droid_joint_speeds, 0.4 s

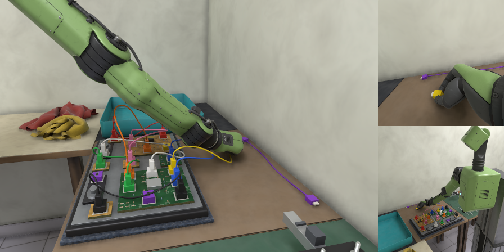R joints 4 43 22 19 113, 377 -670 19, 74 10 -66, 16 -99 3, 5, tips 16 34 124, 15 63 126, 7 44 66, -10 41 58. Torso joints 813. Base. Camera -405 -666 359, 94 15 -32, 15 -99 -1

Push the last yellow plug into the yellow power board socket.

[-0.75, 0.43, 0.98, -0.03, -0.27, 1.00, 0.000, -0.024, 0.010, -0.002, 0.021, 0.009, 0.000, 0.000, -0.005, 0.000, 0.002, -0.002, 0.000, 0.000, 0.000, 0.000]
